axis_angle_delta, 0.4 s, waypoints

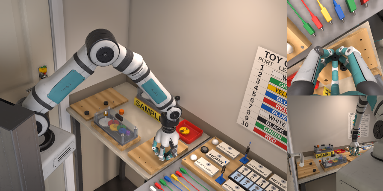R 420 -384 838, 0 0 -100, 28 96 0, 19, tips 0 -17 146, 16 -6 145, 10 14 145, -11 15 146, -16 -5 145. Base. Camera -640 -737 1928, 75 34 -58, 45 -89 7

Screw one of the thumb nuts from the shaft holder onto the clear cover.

position: 0.5 1.5 3.8; rotation: -0.02 -0.05 1.00 8.8; gripper: 0.4; thumb: 0.0 0.9 -0.5; index: -1.2 0.4 -0.6; middle: -0.8 -1.1 -0.7; ring: 0.8 -1.1 -0.7; little: 1.1 0.4 -0.6
